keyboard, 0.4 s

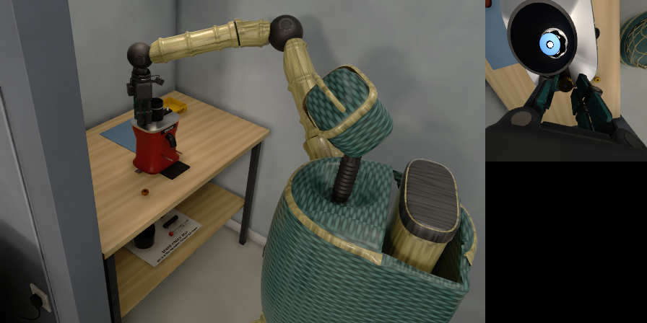R -285 759 1316, 0 100 0, 41 0 -91, 31. Base. Camera 991, 6 57 82, 99 -10 0

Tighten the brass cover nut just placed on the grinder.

> a1 r13 s1 q20
